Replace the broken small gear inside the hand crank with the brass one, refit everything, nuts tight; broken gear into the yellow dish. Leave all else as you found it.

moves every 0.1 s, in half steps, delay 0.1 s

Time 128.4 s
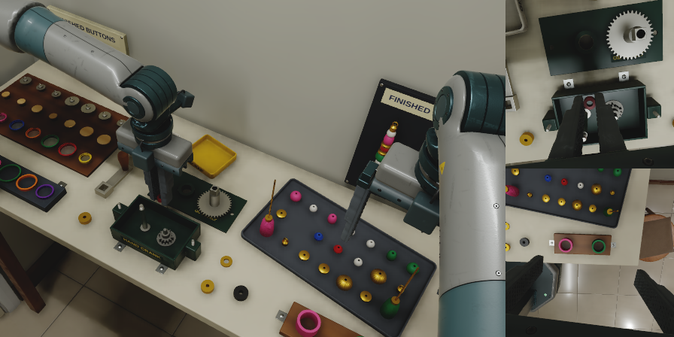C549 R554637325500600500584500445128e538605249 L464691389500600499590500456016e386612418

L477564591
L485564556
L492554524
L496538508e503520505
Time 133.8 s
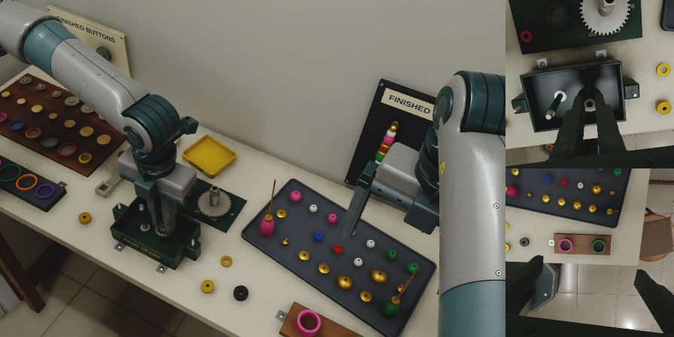C549 R555637325500600500584500445128e538605249 L468692372500600500590500455015e393610412

L527486597
L536502621
L539512633
L540516635e517540510
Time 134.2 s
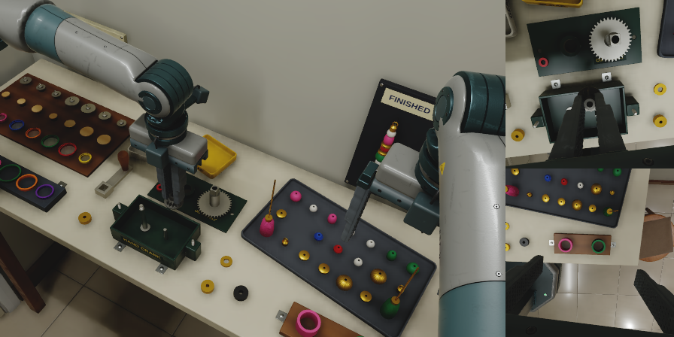C549 R555637325500600500584500445128e538605249 L472685386500600499590500455015e392611414

L540520635e525542505
L540524635e532544500
L540530635e538552496
L539534628e547554490
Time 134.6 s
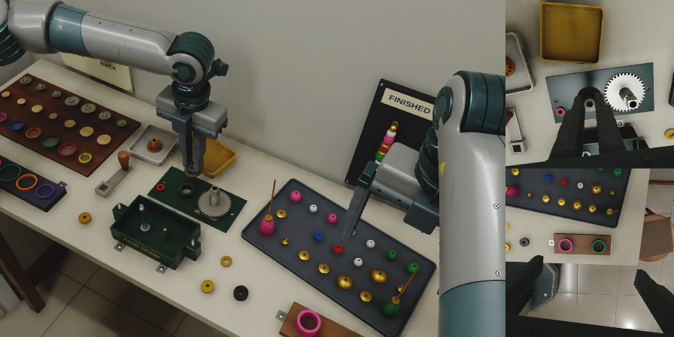C549 R555637325500600500584500445128e538605249 L480688409499600499590500456015e395618416

L530532601
L519528567
L508516533
hold
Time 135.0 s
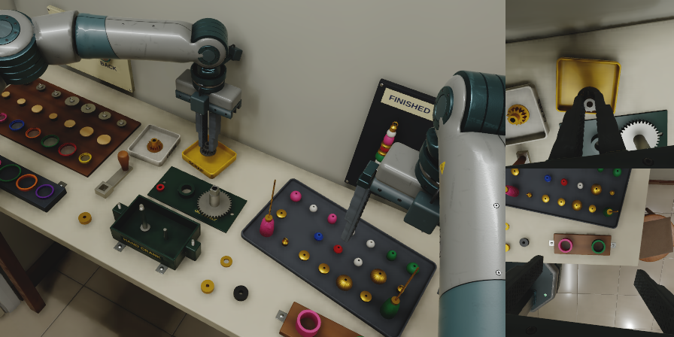C549 R555637325500600500584500445128e538605249 L485694427500600498590500456015e401626414

hold
L499498498
hold
L499500498
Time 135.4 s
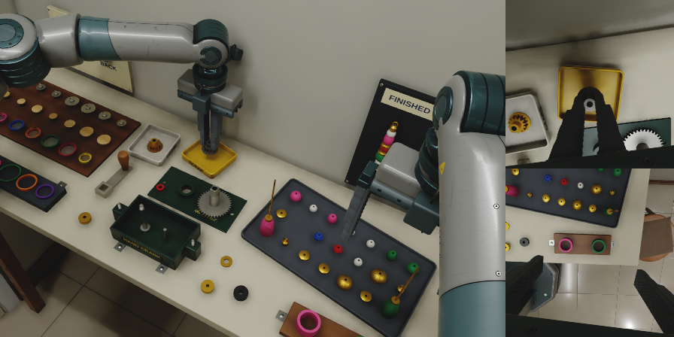C549 R554637325500600500584500445128e538605249 L486695430500600500590500455015e402627414

L496510498
L496522498
L496534501
L496536501
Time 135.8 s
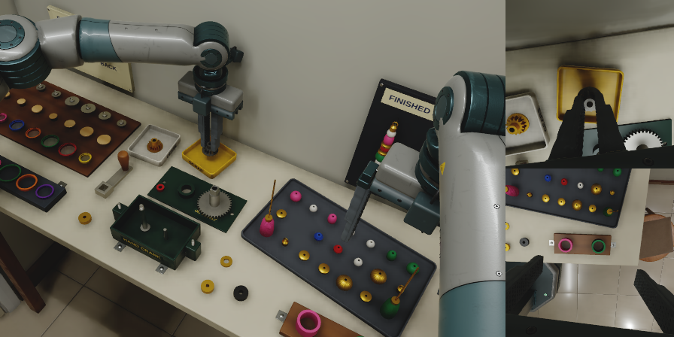C549 R555637325500600500584500445128e538605249 L486697429500600500590500456015e402628415

L497528499
L498516497
hold
L496502498500500500519
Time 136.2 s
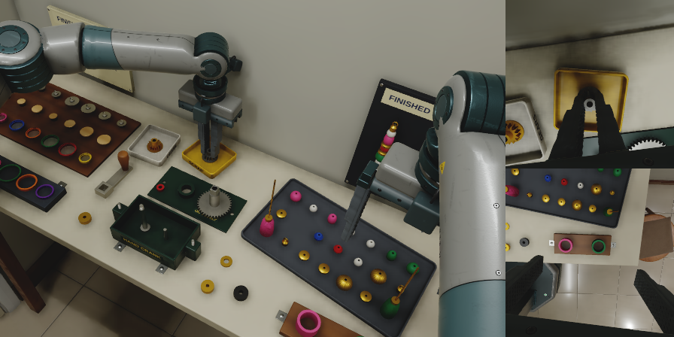C549 R555637325500600500584500445128e538605249 L486703430500600500590500456015e402631415

hold
hold
hold
hold
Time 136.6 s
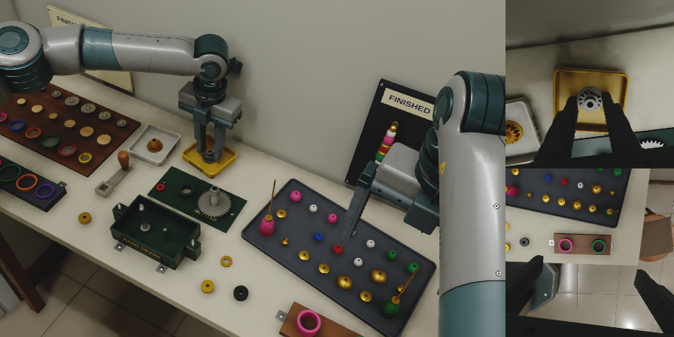C549 R555637325500600500584500445128e538605249 L486703429500600500590500456034e402632416

hold
L497486499
L497474499
L497462499
L493456500e502478492
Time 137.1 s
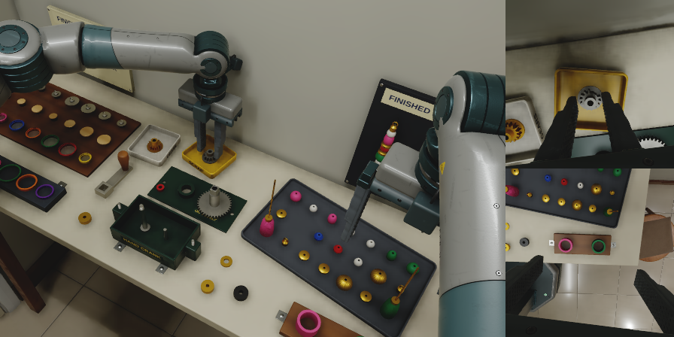C549 R555637325500600500584500445128e538605249 L486701430500600500590500456034e402631415

L471454503e479470505
L442456510
L407466517
L383476524
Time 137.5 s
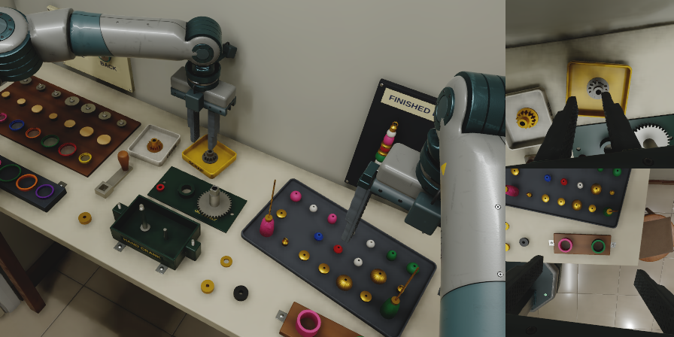C549 R555637325500600500584500445128e538605249 L481694430500600500590500456034e398626416

L370490525e377484550
L370500525e379490543
L397510519e408498531
L432516510
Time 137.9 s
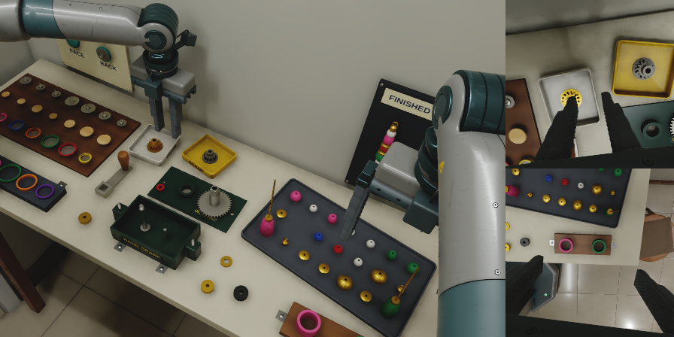C549 R554637325500600500584500445128e538605249 L462692435500600500590500456034e377622425

L466514504
hold
hold
hold
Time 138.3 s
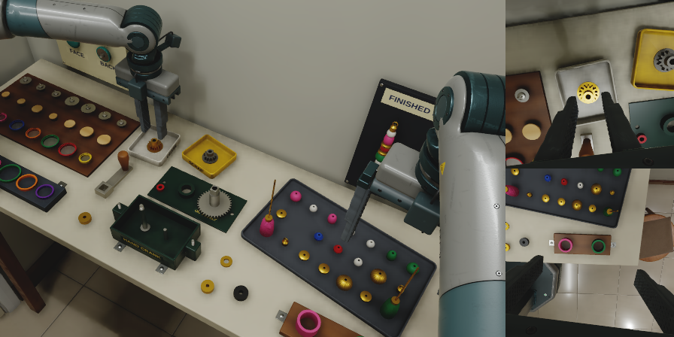C549 R555637325500600500584500445128e538605249 L454694436500600500590500455034e368622428

hold
L494514499
L493528500
L493542500
L496542501
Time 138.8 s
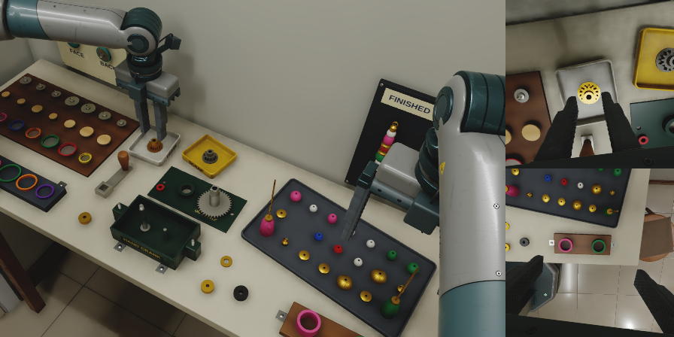C549 R555637325500600500584500445128e538605249 L453696436500600500590500456034e368624428

L497532499
hold
hold
L497500499
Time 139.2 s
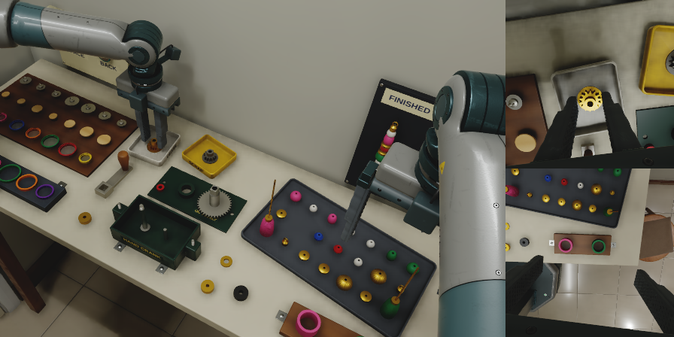C549 R555637325500600500584500445128e538605249 L453703436500600500590500456034e368627429

L497500499500500500466
hold
hold
hold
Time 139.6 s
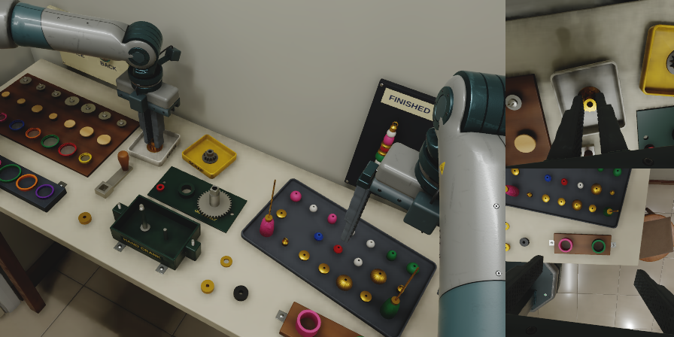C549 R555637325500600500584500445128e538605249 L453703436500600500590500456015e368627429

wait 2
L499484498
L499468498
L497450499
L498444494e505470489
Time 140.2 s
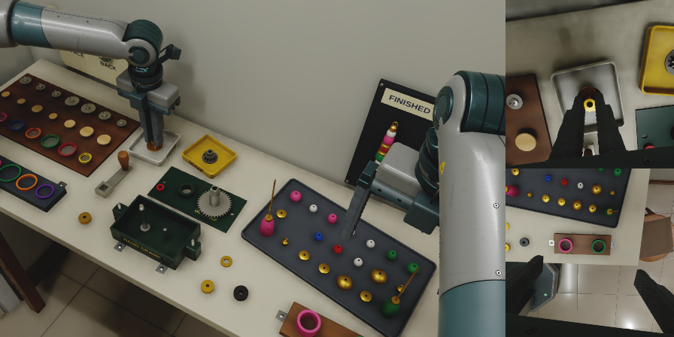C549 R555637325500600500584500445128e538605249 L453701436500600500590500456015e368626429

L503446469
L512450436
L521460399
L527466376
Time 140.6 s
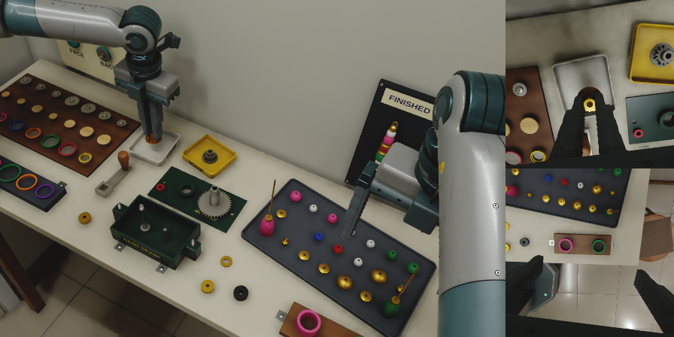C549 R555637325500600500584500445128e538605249 L454692432500600500590500456015e369621427

L530474359e545468474
L529476354e551462468
L529480354
L529484354
